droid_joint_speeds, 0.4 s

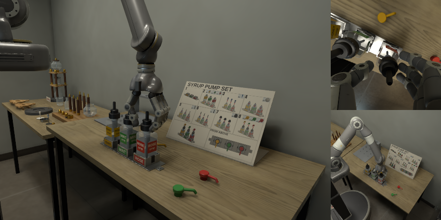R joints -2 45 -35 124 48 33 -31, 439 -207 152, 0 0 -100, 59 -80 0, 58, tips 0 -41 176, 30 39 178, 0 40 178, -30 39 178. Torso joints 925. Base. Camera 88 -882 381, 52 82 -23, 85 -53 3

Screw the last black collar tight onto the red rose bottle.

[0.45, -0.16, 0.49, 0.00, -0.56, -0.29, -1.38, 0.62, 0.000, 0.000, 0.000, 0.000, 0.000, 0.000, 0.000, 0.000, 0.000, 0.000, 0.000, 0.000, 0.000, 0.000, 0.000, 0.000]
